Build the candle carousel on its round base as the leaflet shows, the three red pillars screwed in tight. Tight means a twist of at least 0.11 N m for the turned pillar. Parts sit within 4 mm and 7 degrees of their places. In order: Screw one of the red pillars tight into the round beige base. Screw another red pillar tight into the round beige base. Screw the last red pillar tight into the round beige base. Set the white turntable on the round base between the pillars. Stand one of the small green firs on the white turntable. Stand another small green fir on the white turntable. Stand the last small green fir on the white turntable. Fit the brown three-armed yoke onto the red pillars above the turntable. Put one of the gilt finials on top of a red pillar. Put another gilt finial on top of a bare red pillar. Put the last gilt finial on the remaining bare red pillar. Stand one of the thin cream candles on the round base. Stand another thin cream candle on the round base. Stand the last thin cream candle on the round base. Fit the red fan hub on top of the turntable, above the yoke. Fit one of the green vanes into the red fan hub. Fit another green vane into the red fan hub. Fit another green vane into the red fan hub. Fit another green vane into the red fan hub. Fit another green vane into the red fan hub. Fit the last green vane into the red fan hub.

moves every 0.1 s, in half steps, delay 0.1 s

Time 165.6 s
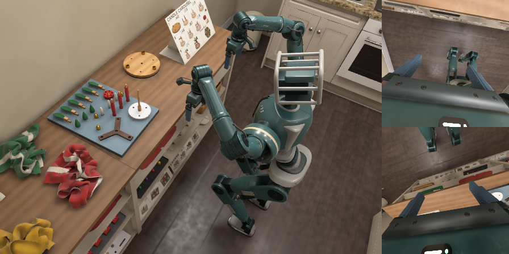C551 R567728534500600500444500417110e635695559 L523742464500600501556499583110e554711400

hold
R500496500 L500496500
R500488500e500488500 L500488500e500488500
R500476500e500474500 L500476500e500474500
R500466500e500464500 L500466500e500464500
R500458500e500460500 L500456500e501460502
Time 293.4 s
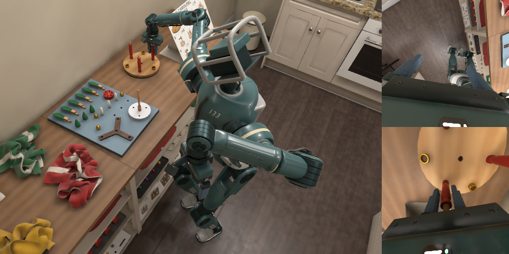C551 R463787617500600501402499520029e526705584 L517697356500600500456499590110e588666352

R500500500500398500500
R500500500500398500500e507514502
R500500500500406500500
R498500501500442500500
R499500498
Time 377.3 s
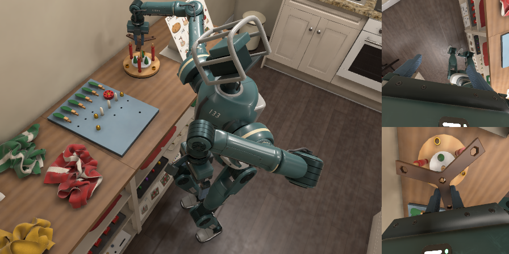C551 R447761600500600500600500498025e519694581 L517697356500600500456499590110e588666352

R500510500
R500510500
R500512500
R500512500
R501510502
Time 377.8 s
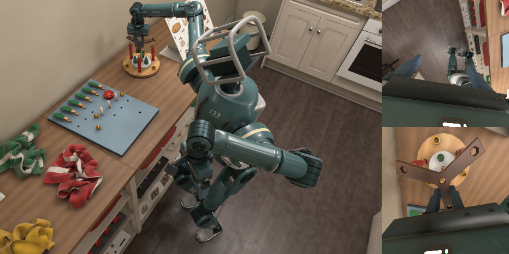C551 R447764600500600500600500498025e518695581 L517697356500600500456499590110e588666352

R500510503
R498510501
R500512500
R500512500
R500510500
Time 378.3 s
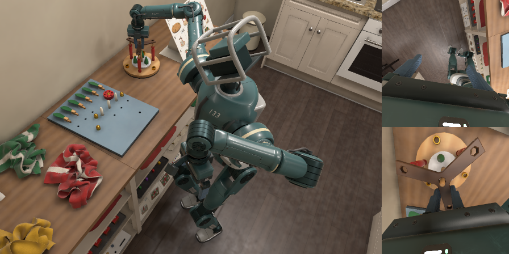C551 R447767601500600500600500498025e518696581 L517697356500600500456499590110e588666352

R501510502
R501510502
R500510500
R500510500
R500512500
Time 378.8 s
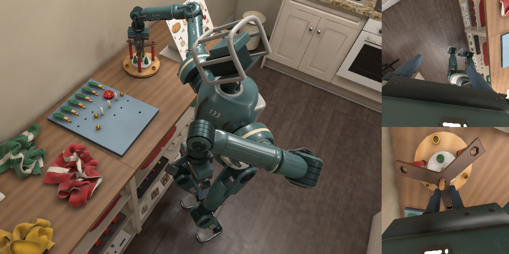C551 R447770601500600500600500498025e517696581 L517697356500600500456499590110e588666352

R500512500
R500510500
R500510500
R499512498
R499512498
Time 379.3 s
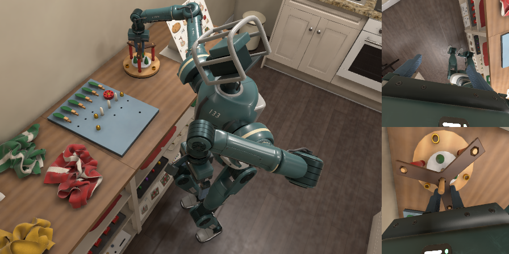C551 R447773601500600500600500498025e516697581 L517697356500600500456499590110e588666352

R500508500
hold
hold
R501502502499500498515
hold
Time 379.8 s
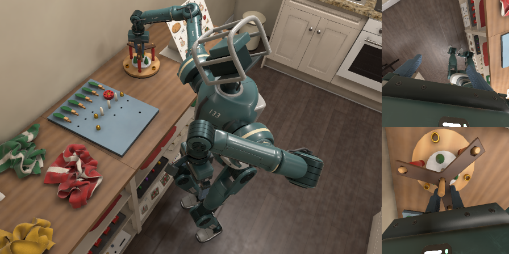C551 R446775601500600500600500498025e516698581 L517697356500600500456499590110e588666352

R500500500
hold
hold
hold
R499488498
R499468498e510498500
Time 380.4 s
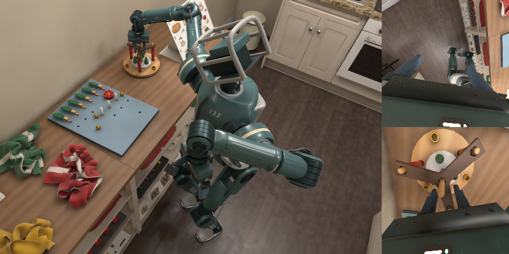C551 R447775601501600499600499498040e516698581 L517697356500600500456499590110e588666352

R494458482
R485460452500496500500
R479476427
R475502414502496499500
R474522410500494500500
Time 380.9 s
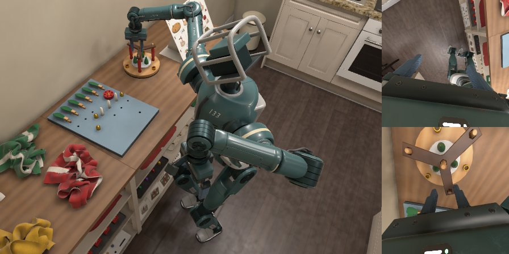C551 R444766591501600500600499500040e516695581 L517697356500600500456499590110e588666352

R474532410
R474534413500496500500e467522502
R475536412500494500500e462532503
R474536413e457530499
R475536414500496500500e450534497
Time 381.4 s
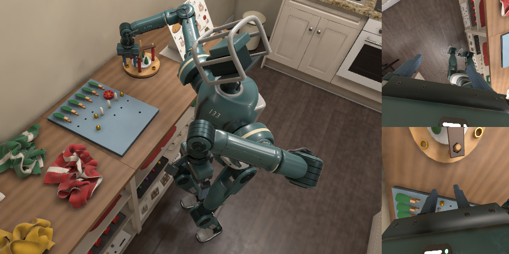C551 R436774566501600500600499504040e508700581 L517697356500600500456499590110e588666352

R475538414500494500500
R475540414
R479542424498496501500
R484546440
R489542461500498500500
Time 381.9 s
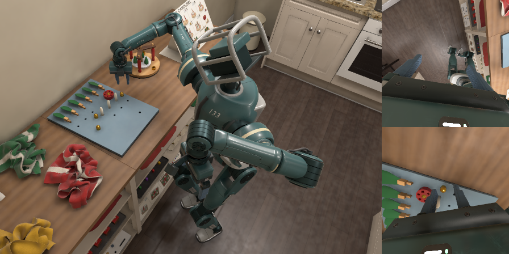C551 R430785543501600500600499508040e493712579 L517697356500600500456499590110e588666352

R494530485500498500500
R499518498
hold
hold
hold
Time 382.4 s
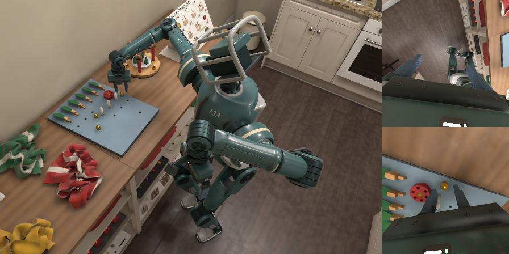C551 R428792538501600500600499509040e489717577 L517697356499600500456499590110e588666352

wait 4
R497508500
R496516501501500502500
R497524502
R498530501
R500530500
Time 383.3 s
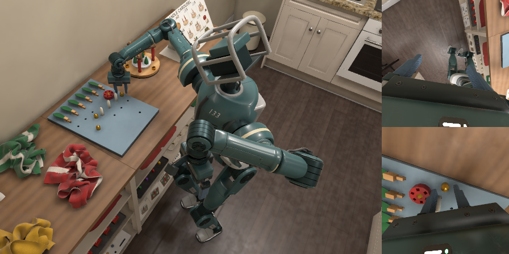C551 R428795538500600500600500509040e488718577 L517697356500600500456499590110e588666352

R500524500
R500512500
hold
R500500500
hold
R500500500500500500460
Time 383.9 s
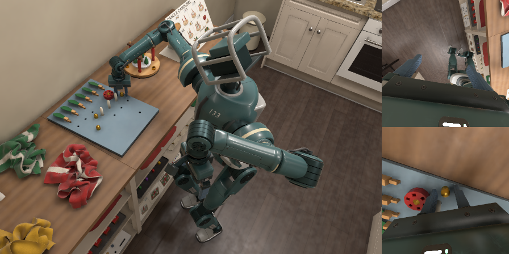C551 R427800538500600500600500509040e487720577 L517697356500600500456499590110e588666352

hold
hold
hold
hold
hold
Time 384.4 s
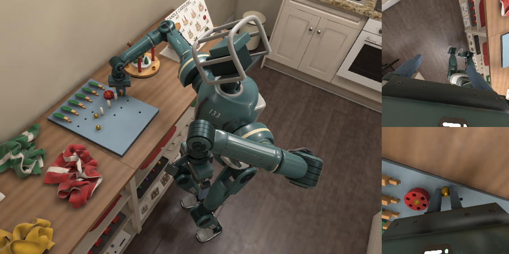C551 R427800538500600500600500509020e487720577 L517697356500600500456499590110e588666352

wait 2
R501480504
R504460512500502500500
R513446535500504500500
R522440558500506500500
R527442572497508500500
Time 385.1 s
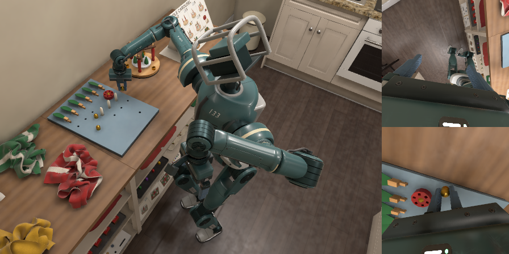C551 R429791544500600501600500507020e491714578 L517697356500600500456499590110e588666352

R528446576499508498500
R528448579500508500500e556454506
R529448578500508500500
R531448579500508500500
R529450580500508500500
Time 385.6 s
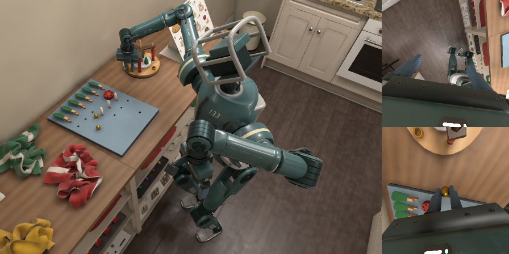C551 R438776565500600500600500500020e507699580 L517697356500600501456499590110e588666352

R529452580500508500500
R529456578502508499500
R526472570502506499500
R521492556500504500500
R512508533
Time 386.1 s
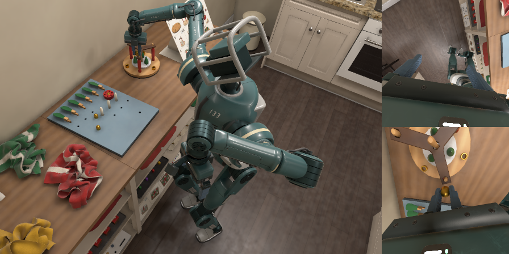C551 R445765586500600500600500493020e518692580 L517697356499600500456499590110e588666352

R503514510
R500512500
hold
hold
hold
hold
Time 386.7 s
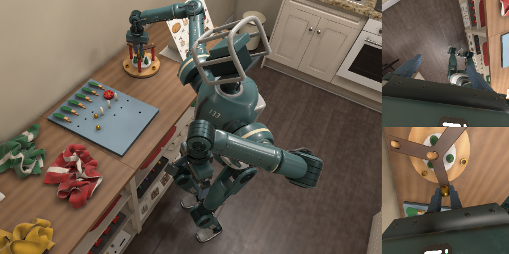C551 R446768589500600500600500493020e519692580 L517697356500600500456499590110e588666352

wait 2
R500502500502502499500
R497506500
R497510500503502500500e495508504
R500512500503500500500
R500512500
R500510500
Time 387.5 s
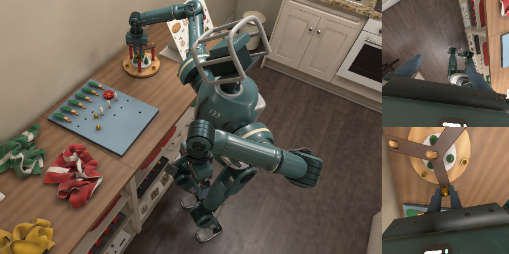C551 R446770588500600502600500492020e518693580 L517697356500600500456499590110e588666352

R500510500
R500512500
hold
hold
R500500500
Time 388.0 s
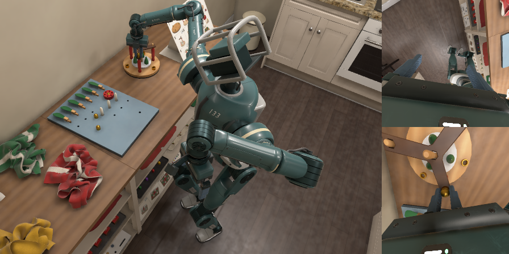C551 R446772588500600502600500492020e518694580 L517697356500600500456499590110e588666352

hold
hold
hold
hold
hold
R500500500500500500520
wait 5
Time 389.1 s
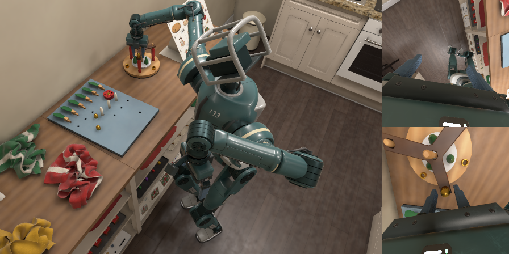C551 R446772588500600502600500492040e518694580 L517697356500600500456499590110e588666352

R498498501
hold
R499488498
R500468497500496500500
R493458478500486500500
R480464445499470498500
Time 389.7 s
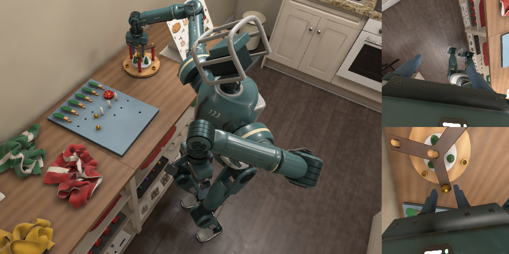C551 R446767588500600502600500494040e518693580 L517697356500600500456499590110e588666352

R471482420499458498500
R467502410500454500500
R466514406500454500500
R466520406499454498500
R466522406499454498500e445544503
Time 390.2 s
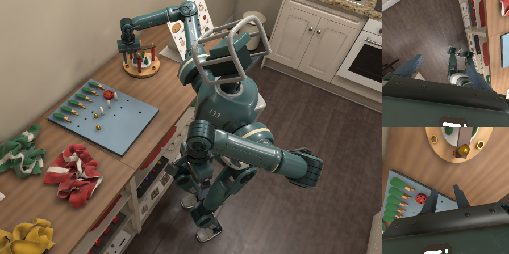C551 R437765565500600502594500534040e511695580 L517697356500600500456499590110e588666352

R466522406498454501500e444554501
R466522406498454501500
R467522408500454500500
R467522408500454500500
R466522406500454500500
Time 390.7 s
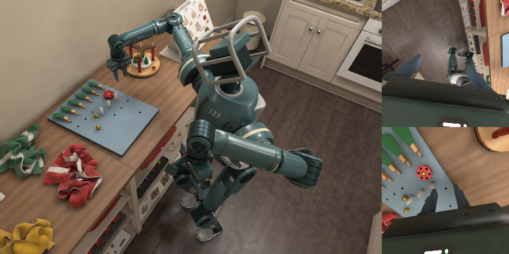C551 R428771539500600501570499572040e494710579 L517697356500600500456499590110e588666352

R464522407499454498500
R464522407497454500500
R467522408498454501500
R467520408500454500500
R466522406500454500500
